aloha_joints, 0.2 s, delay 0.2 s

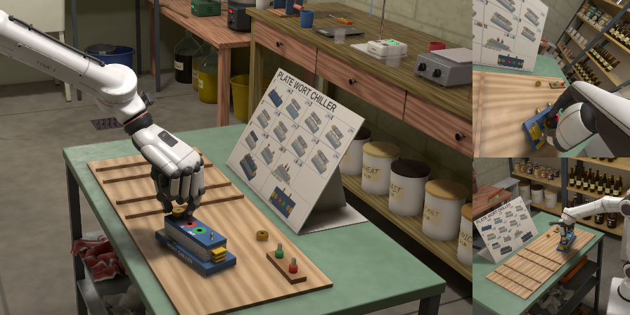R joints 25 5 116 -53 44 60, 532 -298 96, -1 0 -100, 38 -92 -1, 12, tips 21 44 176, 22 92 178, 9 63 99, -14 58 88, -31 58 80. Torso joints 459. Base. Camera -363 -1322 806, 66 63 -40, 70 -72 3
[0.428, 0.094, 2.023, -0.930, 0.773, 1.048, 0.09, 0.021, 0.044, 0.176, 0.022, 0.092, 0.178, 0.009, 0.063, 0.099, -0.014, 0.058, 0.088, -0.031, 0.058, 0.080, 0.459, 0.000, 0.000, 0.000]

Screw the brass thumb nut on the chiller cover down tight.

[0.428, 0.096, 2.020, -0.928, 0.777, 1.046, 0.02, 0.002, 0.052, 0.177, 0.041, 0.086, 0.178, 0.009, 0.063, 0.098, -0.014, 0.058, 0.088, -0.031, 0.058, 0.079, 0.459, 0.000, 0.000, 0.000]
